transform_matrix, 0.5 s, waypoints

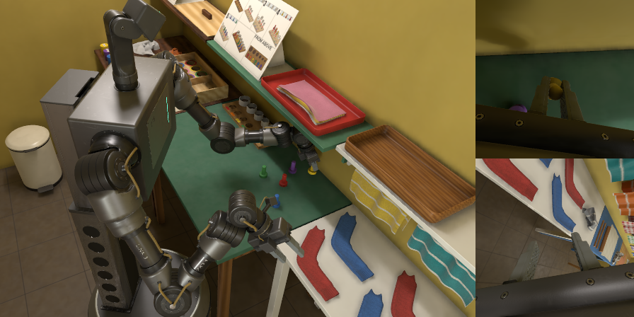R 549 -251 270, 69 -6 -72, 72 -6 69, 50. L 667 360 69, 39 14 -91, 34 -94 0, 17. Base. Camera 435 -893 1155, -6 75 -66, 99 12 5
right matrix: 0.090 0.717 0.691 0.549 0.996 -0.065 -0.063 -0.251 0.000 0.694 -0.720 0.270; gripper: 0.050
left matrix: 0.853 0.342 0.394 0.667 0.309 -0.940 0.145 0.360 0.420 -0.002 -0.908 0.069; gripper: 0.017
base: 0.000 0.000 0.000

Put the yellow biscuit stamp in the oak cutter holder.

left matrix: 0.776 0.517 0.361 0.538 0.470 -0.856 0.216 0.479 0.421 0.001 -0.907 0.079; gripper: 0.015
